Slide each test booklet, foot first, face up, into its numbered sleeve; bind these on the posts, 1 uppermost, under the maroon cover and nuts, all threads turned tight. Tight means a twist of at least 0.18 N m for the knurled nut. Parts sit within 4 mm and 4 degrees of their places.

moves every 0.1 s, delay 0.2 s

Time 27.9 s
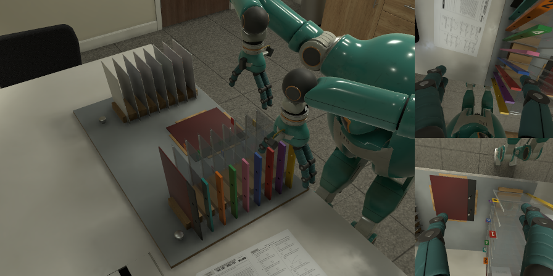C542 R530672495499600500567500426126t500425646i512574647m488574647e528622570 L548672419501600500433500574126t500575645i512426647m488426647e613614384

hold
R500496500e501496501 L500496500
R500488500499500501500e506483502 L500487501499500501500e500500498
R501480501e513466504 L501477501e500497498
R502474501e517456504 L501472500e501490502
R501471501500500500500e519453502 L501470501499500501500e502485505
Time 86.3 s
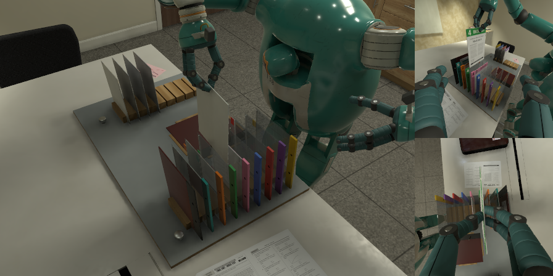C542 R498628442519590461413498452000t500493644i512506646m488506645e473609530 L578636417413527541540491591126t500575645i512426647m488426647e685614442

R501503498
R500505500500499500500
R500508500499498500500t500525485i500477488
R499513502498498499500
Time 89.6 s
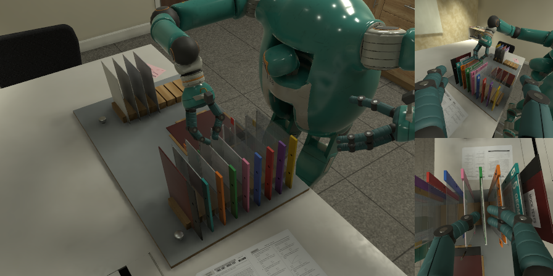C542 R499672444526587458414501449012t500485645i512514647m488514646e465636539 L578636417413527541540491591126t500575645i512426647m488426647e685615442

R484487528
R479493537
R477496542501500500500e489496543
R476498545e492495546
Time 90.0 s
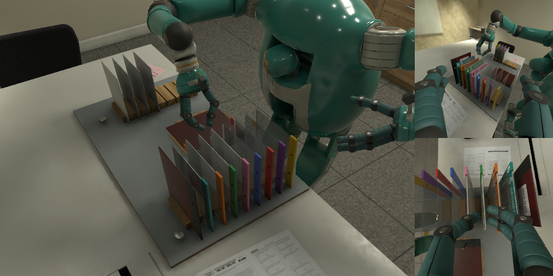C542 R495665452526587459415501448012t500485645i512514647m488514646e463633547 L579636417413527541540491591126t500575645i512426647m488426647e685615442

R476498545501499500500e495497546
R476498544e497497546
R476500544
R476500545
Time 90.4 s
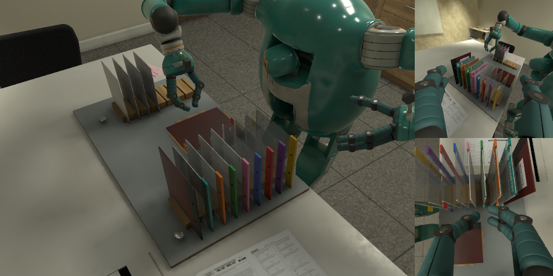C542 R484663471526587459415501448012t500485645i512514647m488514646e459632567 L579635417413527541540491591126t500575645i512426647m488426647e685614442

R476501545501499500500
R476502545
R476502545
R476503545
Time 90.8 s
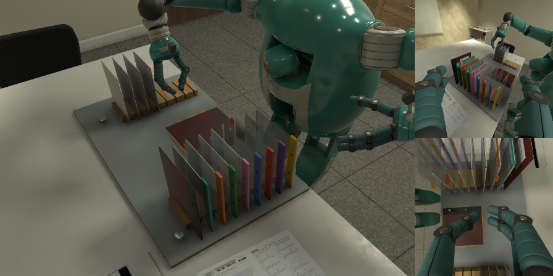C542 R473663491526588460415501447012t500485645i512514647m488514646e460630588 L579636417413527541540491591126t500575645i512426647m488426647e685615442

R476503544501500500500
R476503544
R476504545501499500500
R475505545e519480527
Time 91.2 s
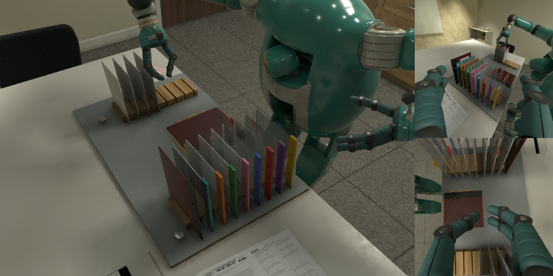C542 R463664512526588460415502447012t500485645i512514647m488514646e466626606 L579636417413527541540491591126t500575645i512426647m488426647e685615442

R475506545
R476506545501500500500
R476506545
R476506545501499500500
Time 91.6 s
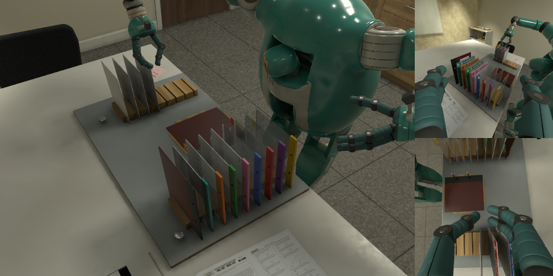C542 R452666532527588461416502446012t500485645i512514647m488514646e475617619 L579636417413527541540491591126t500575645i512426647m488426647e685615442

R476507544
R478506540
R482505534
R487503524501500500500
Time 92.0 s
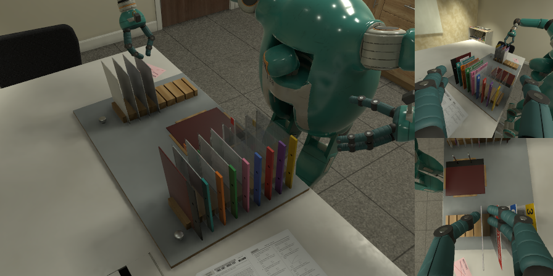C542 R441669552527588462416502446012t500485645i512514647m488514646e481611624 L579636417413527541540491591126t500575645i512426647m488426647e685615442

R492502514
R496501507
hold
R500501501
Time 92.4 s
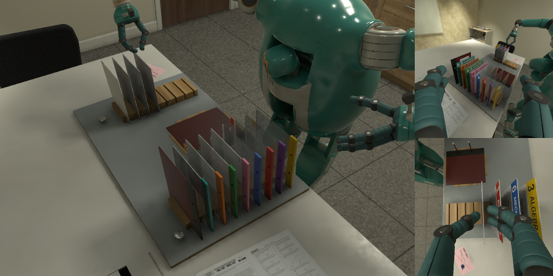C542 R435671563527589463416503446012t500485645i512514647m488514646e482610625 L579636417413527541540491591126t500575645i512426647m488426647e685615442

hold
hold
hold
R500503500
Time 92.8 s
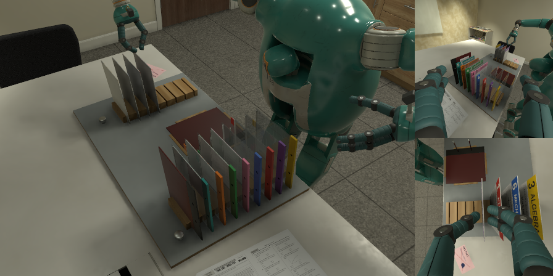C542 R435671564527589463416503446012t500485645i512514647m488514646e482610625 L579636417413527541540491591126t500575645i512426647m488426647e685615442

R501506500
R501512500
R501516501
R502519501
R502518500t500503500i500496500m500497500
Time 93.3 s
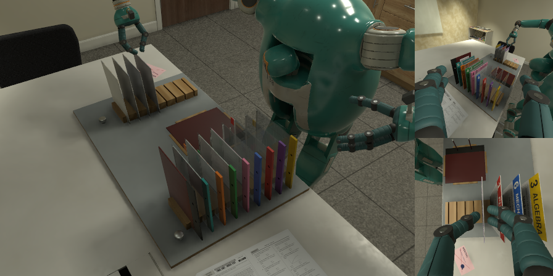C542 R435674564527589463416503446012t500485645i512514647m488514646e482611625 L579636417413527541540491591126t500575645i512426647m488426647e685615442

R502514500t500504500i500495500m500496500
R501508501t500504500i500495500
R500504501t500504500i500495500m500496500
R500501500t500504500i500495500m500496500
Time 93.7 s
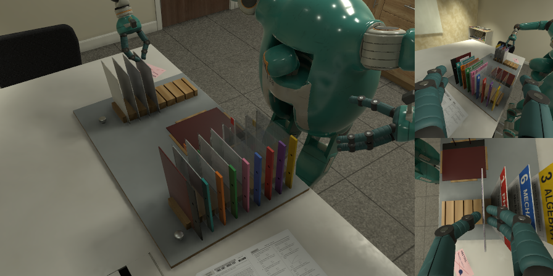C542 R436681564527589463416503445007t500487645i512512647m488512646e481612625 L578636417413527541540491591126t500575645i512426647m488426647e685615442

Rt500504501i500495500m500496501
Rt500499500i500500499m500496500
Rt500506497i500494497m500496498
R500497500t500517491i500486493m500489494
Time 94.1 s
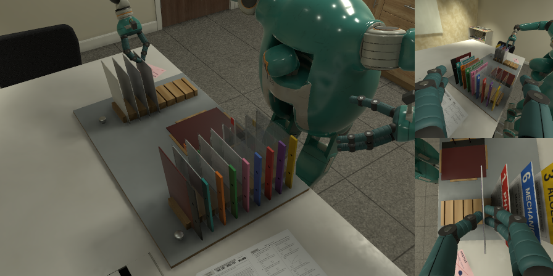C542 R436682564527589463416503446000t500491646i512507647m488508647e481613625 L579636417413527541540491591126t500575645i512426647m488426647e685615442

R499492499t500527484i500479490m500482490
R499484498t500527483i500478488m500481489
R500479496m500480489
R505476489i500478488
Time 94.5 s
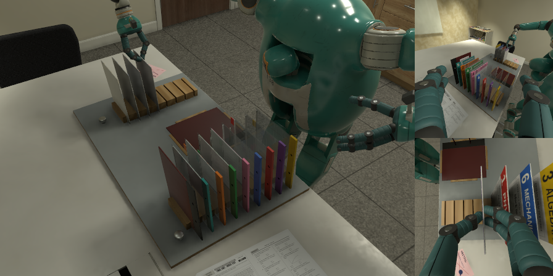C542 R436681564527589463416503446000t500492645i512506646m488506646e481612625 L578636417413527541540491591126t500575645i512426647m488426647e685615442

R511476480
R517479471
R522482464500499500500
R525484459
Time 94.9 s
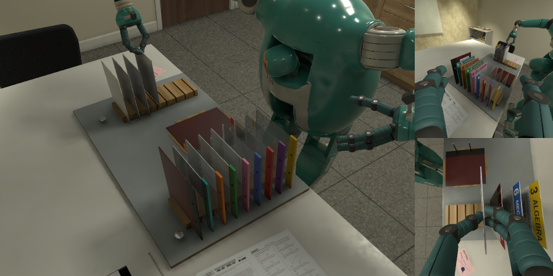C542 R438671559527589463416503446000t500493645i512506646m488506646e482610625 L578636417413527541540491591126t500575645i512426647m488426647e685615442

R526485459
R527484460
R528482463e488508488
R531479467500501500500e490504488
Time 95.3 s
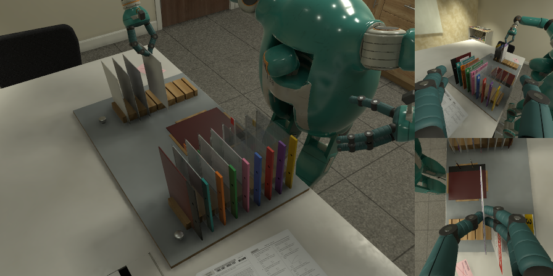C542 R449663542527589463417503445000t500493645i512506646m488506646e479613622 L578636417413527541540491591126t500575645i512426647m488426647e685615442

R534476471e491502488
R536475475500501500500e491501488
R536471477
R537472479500501500500
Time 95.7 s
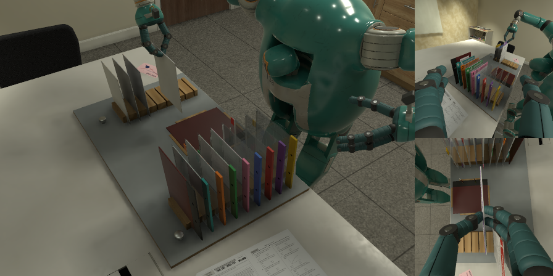C542 R462655527527589464416503446000t500493645i512506646m488506646e474615617 L578636417413527541540491591126t500575645i512426647m488426647e685615442

R537472478500501501500
R537472478
R537472478499501500500
R537472478499501500500
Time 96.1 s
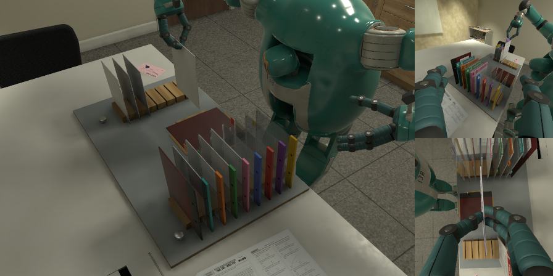C542 R479642517524590463415501447000t500493645i512506646m488506646e469616609 L578636417413527541540491591126t500575645i512426647m488426647e685615442

R537473478500501501500
R537476475
R536481473500501500500e495484455
R535488469500501500500e498484454
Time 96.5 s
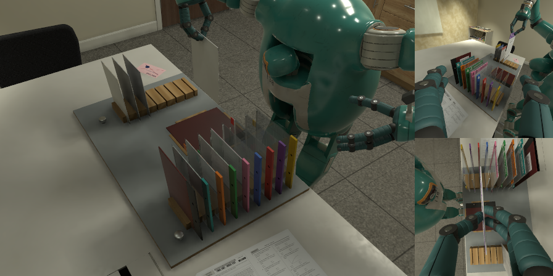C542 R495629507523590462414500448000t500493644i512506646m488506646e463613592 L578636417413527541540491591126t500575645i512426647m488426647e685615442

R535493466499501500500
R535498464500501500500
R535499464500501501500
R535500463499501501500
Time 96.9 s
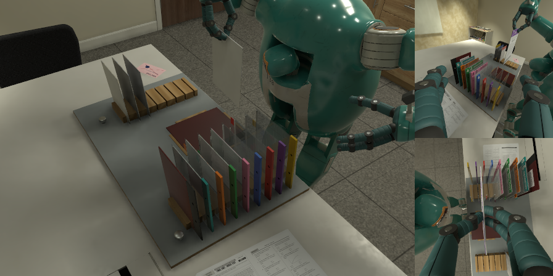C542 R511624494522590462414499449000t500493644i512506646m488506646e462606571 L578636417413527541540491591126t500575645i512426647m488426647e685615442

R535501464499501501500
R531501467
R526500472499501500500
R518500481
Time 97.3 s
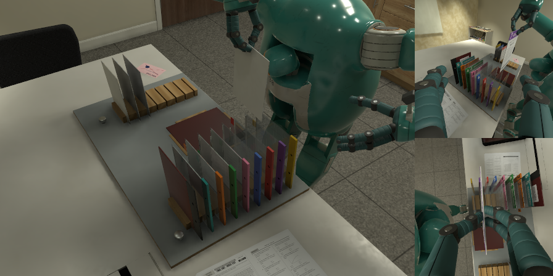C542 R527624477519590462413498451000t500493644i512506646m488506646e467600548 L578636417413527541540491591126t500575645i512426647m488426647e685615442

R511500489
R505500495
R502500498
R500500499
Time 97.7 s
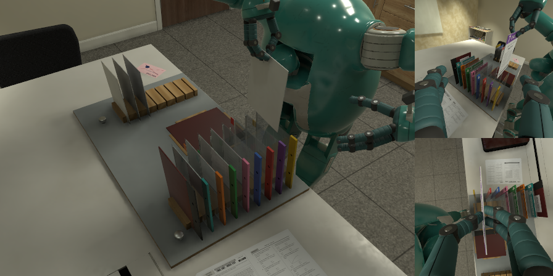C542 R536624468519590462413498452000t500493644i512506646m488506646e473598537 L579636417413527541540491591126t500575645i512426647m488426647e685615442

hold
hold
hold
R500503499
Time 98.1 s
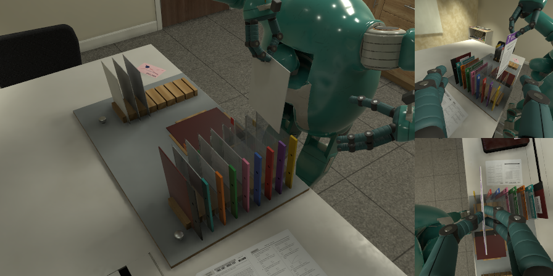C542 R536624467519590461413498452000t500493644i512506646m488506646e473598537 L579636417413527541540491591126t500575645i512426647m488426647e685615442

R500506498499500499500
R499508498
R498508499
R496506498
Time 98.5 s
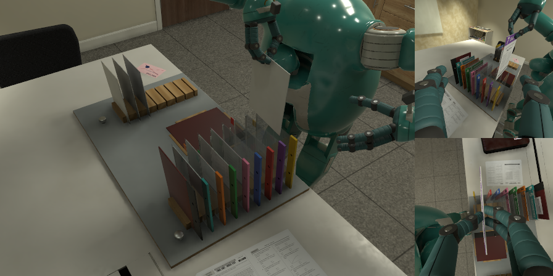C542 R536626467520590460413498452000t500493644i512506646m488506646e473599537 L579636417413527541540491591126t500575645i512426647m488426647e685615442

R495504496
R495502495
R497501494
R500500494
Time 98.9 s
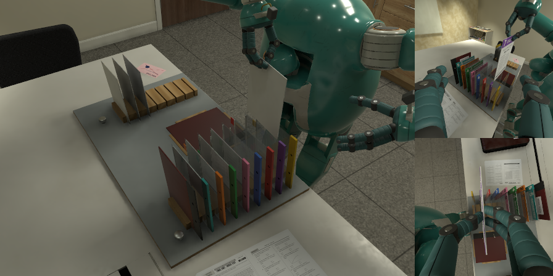C542 R534628465520590460412498452000t500493644i512506646m488506646e472601537 L578636417413527541540491591126t500575645i512426647m488426647e685615442

R503500494
R503501496
R502503498
R500505499
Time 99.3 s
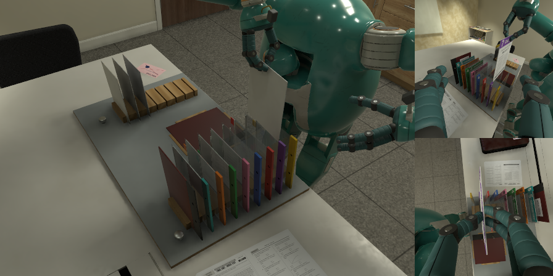C542 R534628463520590461413498452000t500493644i512506646m488506646e472601535 L579636417413527541540491591126t500575645i512426647m488426647e685615442

R499508500500499500500
R499513502498498500500
R499517504497498499500
R499512504
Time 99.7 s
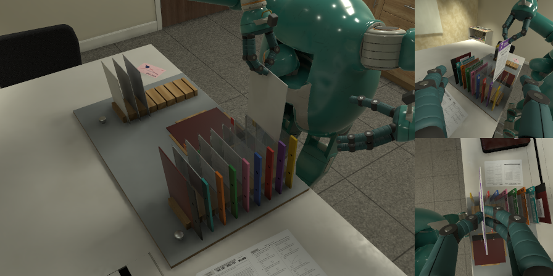C542 R534631463520590460413498451000t500493644i512506646m488506646e472603535 L579636417413527541540491591126t500575645i512426647m488426647e685615442

R499504502500499499500
hold
hold
R500504500
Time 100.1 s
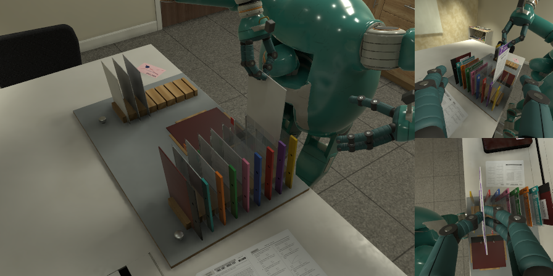C542 R534635464522589459414498449000t500493644i512506646m488506646e470607537 L578636417413527541540491591126t500575645i512426647m488426647e685615442

R499510501499500499500
R497519503499500498500
R497526505499500497500e492516510
R499531505
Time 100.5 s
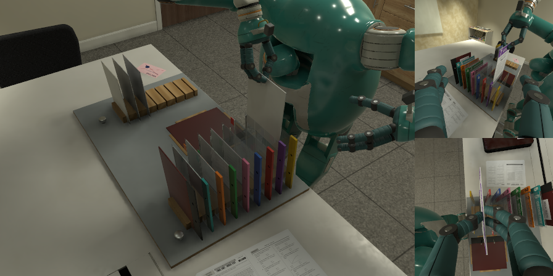C542 R534639464523588459414498449000t500493644i512506646m488506646e469608537 L579636417413527541540491591126t500575645i512426647m488426647e685615442

R500535503499500498500
R502539502
R503540502
R503540503
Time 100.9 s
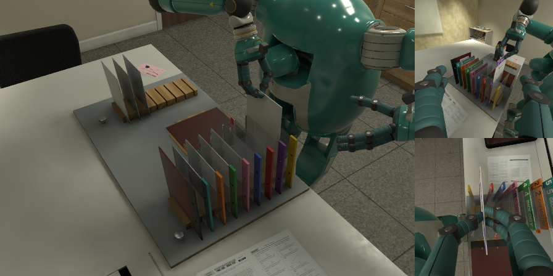C542 R533653466526587458414501449000t500493644i512506646m488506646e466617541 L579636417413527541540491591126t500575645i512426647m488426647e685615442

R503537503t500520489i500483492m500484492
R502528502t500507497i500494498m500494498
R502518501t500499500i500501500m500501500
R501508500t500498500i500502500m500502500
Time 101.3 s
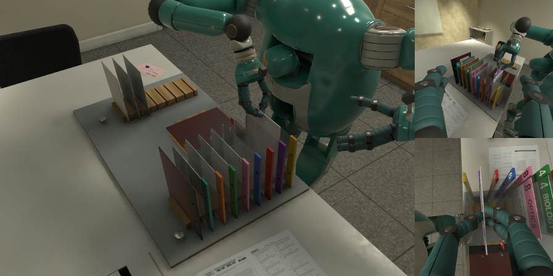C542 R535670466526587458414501449000t500493645i512506646m488506646e465627541 L578636417413527541540491591126t500575645i512426647m488426647e685615442

Rt500497499i500503499m500503499
Rt500497499i500504499m500504499
Rt500495500i500506500m500505500
Rt500497501
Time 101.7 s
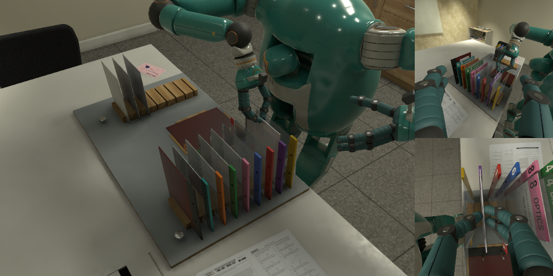C542 R535674466526587458414501449002t500489645i512509646m488509646e465631541 L579636417413527541540491591126t500575645i512426647m488426647e685615442

Rt500498501m500503501
R499496500
R499491500t500499500
R495486503
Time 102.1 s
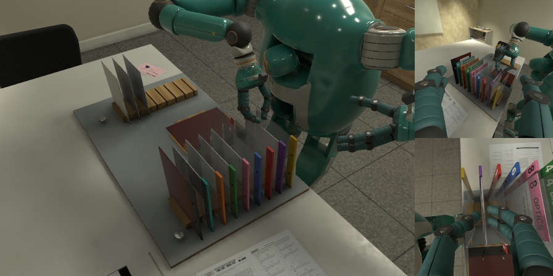C542 R535673467526587458414501449011t500485645i512514647m488513646e465631541 L578636417413527541540491591126t500575645i512426647m488426647e685615442

R490483507
R481484514501499500500e492487524
R473487522
R466492529
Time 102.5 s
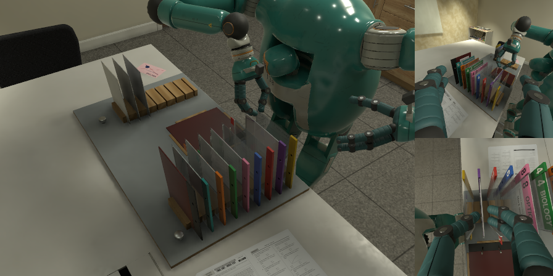C542 R532667469526587458414501449012t500485645i512514647m488514646e464627544 L579636417413527541540491591126t500575645i512426647m488426647e685615442

R461496532
R460498534
R460498534
R460499534501499500500
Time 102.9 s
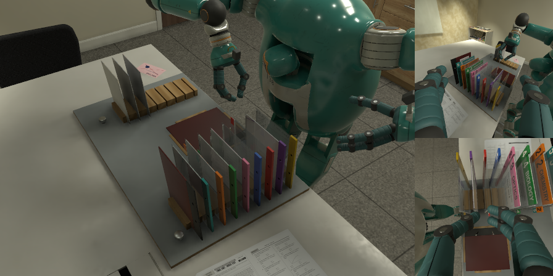C542 R516664482526587458414501448012t500485645i512514647m488514646e459625564 L578636417413527541540491591126t500575645i512426647m488426647e685615442

R460500534
R459501534
R459502534e516489546
R459502534501499501500e518486541
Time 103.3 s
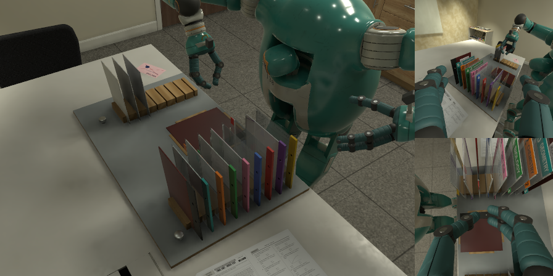C542 R498663497527587459415501448012t500485645i512514647m488514646e461623589 L579636417413527541540491591126t500575645i512426647m488426647e685615442

R459502534
R459502534501500500500
R459504534
R459504534501499500500
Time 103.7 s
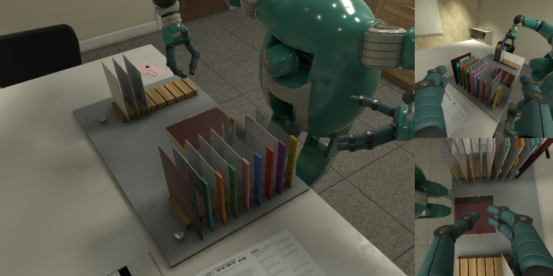C542 R480664513526588460415501447012t500485645i512514647m488514646e469618609 L579636417413527541540491591126t500575645i512426647m488426647e685614442

R460504534
R460505534
R460506533501500501500
R460506533
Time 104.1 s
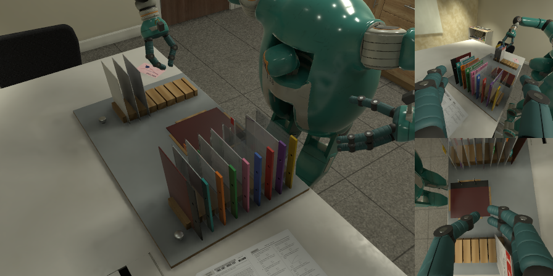C542 R462666528527588461416502446012t500485645i512514647m488514646e476614619 L579636417413527541540491591126t500575645i512426647m488426647e685614442

R460506534501499501500
R459507534
R460507533501499500500
R464506530
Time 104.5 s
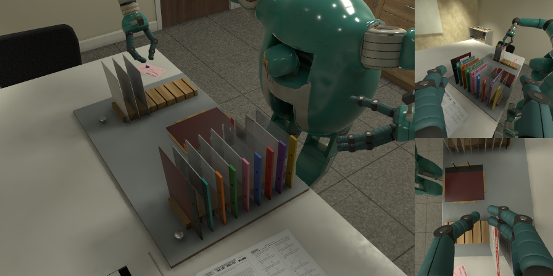C542 R444668544527588462416502446012t500485645i512514647m488514646e478613621 L579636417413527541540491591126t500575645i512426647m488426647e685614442

R469505526
R478503518501500501500e495502494
R487502510e497500496
R494500505
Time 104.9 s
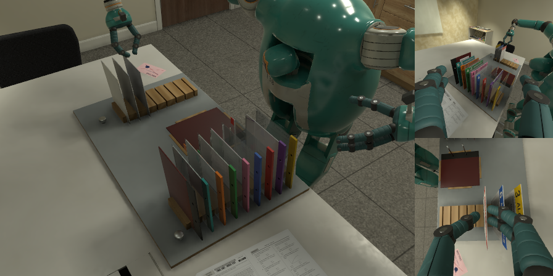C542 R429671556528588462416503445012t500485645i512514647m488514646e475617619 L578636417413527541540491591126t500575645i512426647m488426647e685614442

R497501502
hold
R500500500
hold
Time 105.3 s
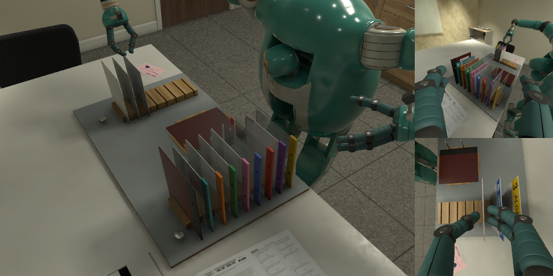C542 R426671558527589463416503445012t500485645i512514647m488514646e474617618 L579636417413527541540491591126t500575645i512426647m488426647e685614442

hold
R500503500
R501507500
R501512500
R501516501
R502518501
